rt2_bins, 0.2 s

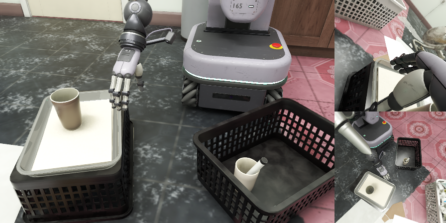R 570 -264 286, 8 6 -99, 98 -17 7, 81, tips 12 -11 103, 17 89 104, 3 90 106, -10 90 102. Camera 1085 -74 636, -79 -16 -59, -20 98 0

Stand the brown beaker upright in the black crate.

0 129 92 136 124 128 136 0 128 128 128 128 128 128 128 128 128 128 128 128
